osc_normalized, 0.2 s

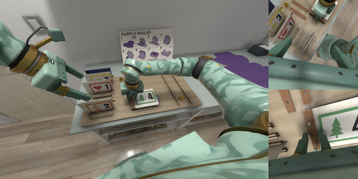R 429 -117 66, 2 2 -100, -18 -98 -3, 29. L 416 68 266, 8 -46 -88, -99 -17 0, 110. Base. Head -21 51. Camera 154 -27 505, 58 -22 -78, -36 -93 0

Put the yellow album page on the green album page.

[0.020, 0.008, 0.098, 0.020, -0.021, 0.041, 0.47, 0.000, 0.000, 0.000, 0.000, 0.000, 0.000, -1.00, 0.000, 0.000, 0.000, 0.000, 0.000]
